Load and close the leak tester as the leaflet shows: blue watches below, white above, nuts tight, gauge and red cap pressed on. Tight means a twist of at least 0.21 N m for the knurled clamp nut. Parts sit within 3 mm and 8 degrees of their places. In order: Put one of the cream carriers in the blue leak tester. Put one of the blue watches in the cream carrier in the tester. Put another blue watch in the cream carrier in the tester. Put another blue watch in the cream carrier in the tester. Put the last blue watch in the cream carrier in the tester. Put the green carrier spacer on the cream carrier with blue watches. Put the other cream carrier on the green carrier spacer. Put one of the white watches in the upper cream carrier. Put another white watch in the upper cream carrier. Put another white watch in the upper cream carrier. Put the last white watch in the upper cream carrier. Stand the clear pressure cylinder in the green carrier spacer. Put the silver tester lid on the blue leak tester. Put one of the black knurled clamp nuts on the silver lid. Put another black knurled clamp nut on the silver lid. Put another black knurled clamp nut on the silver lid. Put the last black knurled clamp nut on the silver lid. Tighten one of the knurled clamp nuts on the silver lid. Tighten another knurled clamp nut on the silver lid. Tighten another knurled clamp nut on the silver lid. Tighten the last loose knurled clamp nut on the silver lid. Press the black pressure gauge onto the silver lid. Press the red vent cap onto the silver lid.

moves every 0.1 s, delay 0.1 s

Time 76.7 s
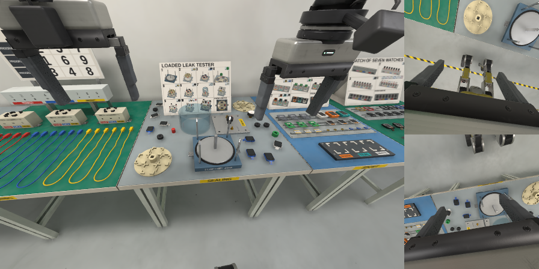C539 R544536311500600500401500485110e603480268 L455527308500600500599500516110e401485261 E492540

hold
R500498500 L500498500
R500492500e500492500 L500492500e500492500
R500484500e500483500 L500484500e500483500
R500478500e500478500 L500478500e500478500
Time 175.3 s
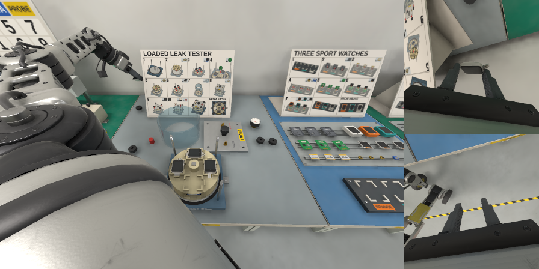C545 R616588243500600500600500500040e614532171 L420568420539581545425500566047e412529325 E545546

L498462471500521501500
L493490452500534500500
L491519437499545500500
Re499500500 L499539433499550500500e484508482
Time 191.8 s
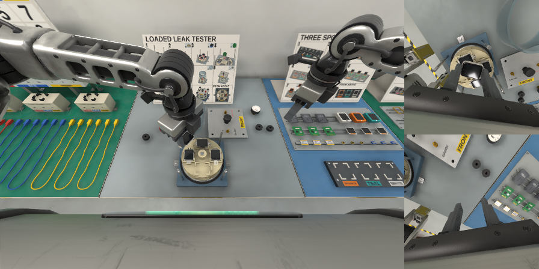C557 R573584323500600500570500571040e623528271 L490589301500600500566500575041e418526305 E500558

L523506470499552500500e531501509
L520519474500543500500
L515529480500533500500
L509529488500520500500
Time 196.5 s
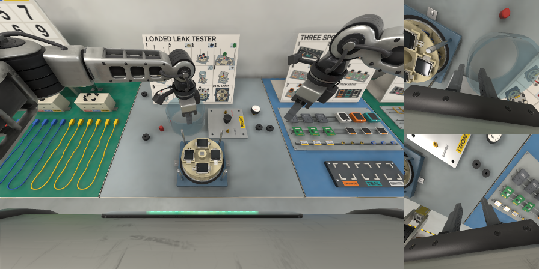C557 R573584323500600500570500571040e623528271 L488604334500600500474500596030e423534306 E500558

L502507494
L501511495500500501500
L501513497
L501514499
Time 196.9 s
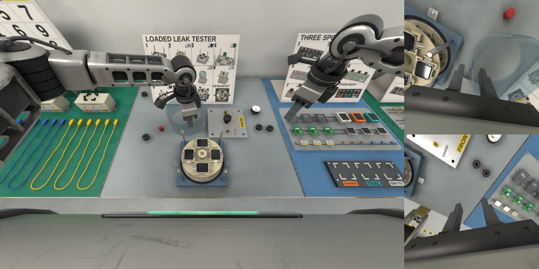C557 R573584323500600500570500571040e623528271 L488608332500600500474500596030e423535306 E500558

L500513500
L500509500
L500504500501500500470
L500502500
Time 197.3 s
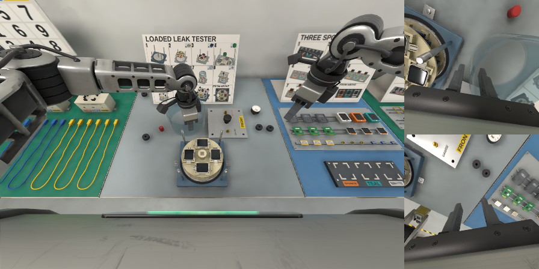C557 R573584323500600500570500571040e623528271 L488612332500600500474500596030e424538306 E500558

L500501500500500500500
hold
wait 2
L500493499
L500484499
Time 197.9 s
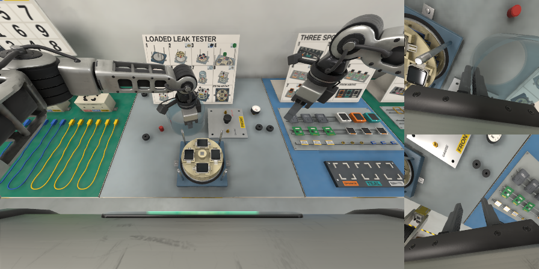C557 R573584323500600500570500571040e623528271 L488613332500600500474500596006e424538306 E500558

L500469502
L499457501
L500450499501501500500
L500448496501502500500
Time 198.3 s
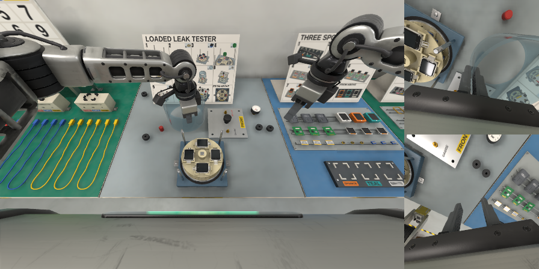C557 R573584323500600500570500571040e623528271 L488601332500600499473501596006e422532306 E500558

L501448486501506500500
L502450474501512500500
L502459460501518501500e492477496
L503470449500522501500e493480496
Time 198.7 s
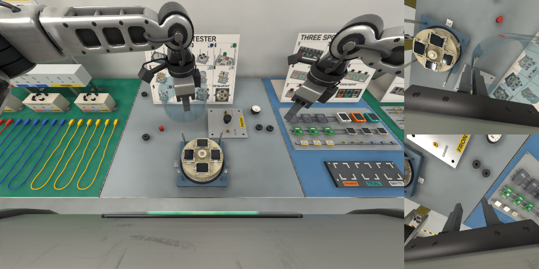C557 R573584323500600500570500571040e623528271 L489578325500600500483500599006e419522305 E500558

L503484444500525500500
L503494443500526500500
L504499443500525500500
L504500445500524500500
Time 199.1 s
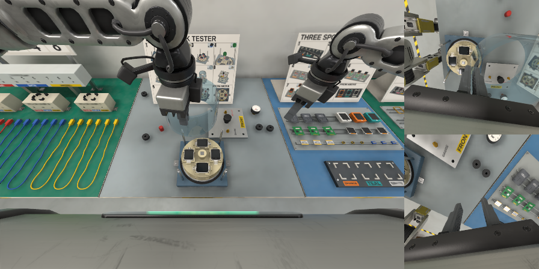C557 R573584323500600500570501571040e623528271 L490570302500600500519500598006e418516304 E500558

L503501455500519500500
L503503468500514500500
L502508482500508500500
L501511492500504500500
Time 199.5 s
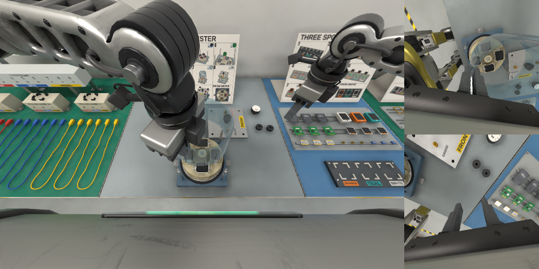C557 R573583323500600500570500571040e623528271 L491571283499600500547500588006e423516306 E500558

L501507498
hold
L500499500501500499500
L500499500
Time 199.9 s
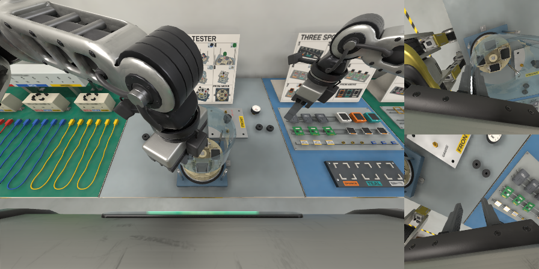C557 R573584323500600500570500571040e623528271 L491574281499600499550501587006e425518307 E500558

hold
hold
L500501499502500499500
L500504499503500499500
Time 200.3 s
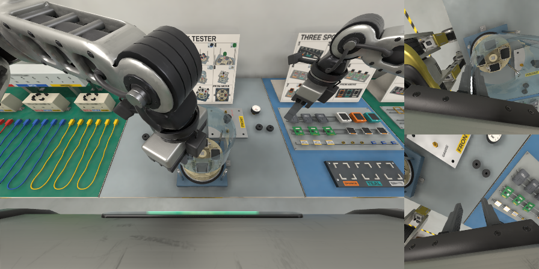C557 R573584323500600500570500571040e623528271 L491574281499600500550500587006e424518307 E500558

L501508499
L501512500
L500519500
L500525500
